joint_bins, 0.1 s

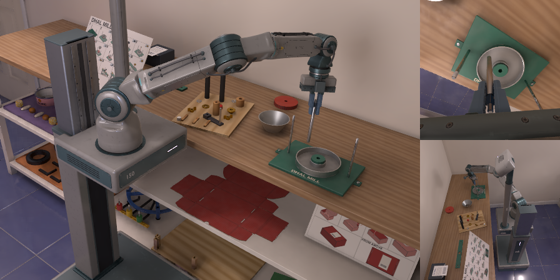R joints -27 59 53 56 -52 88 -57, 521 466 195, 10 -14 -98, 81 59 0, 11. Torso joints 591. Base. Camera 1051 -855 929, -50 68 -53, 79 61 4

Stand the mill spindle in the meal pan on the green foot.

130 131 128 124 126 126 112 0 128 128 128 128
